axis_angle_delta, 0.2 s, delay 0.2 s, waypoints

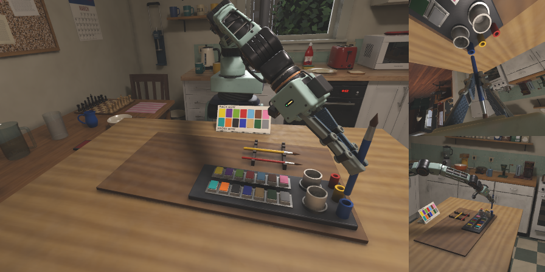R 775 379 156, 34 67 -66, -89 45 0, 11. Base. Camera 1168 230 383, -84 -30 -45, -32 95 -4

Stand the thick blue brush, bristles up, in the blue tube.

position: 0.2 0.1 -0.8; rotation: 0.69 -0.51 -0.50 1.1; gripper: 0.0
base: 0.0 0.0 0.0
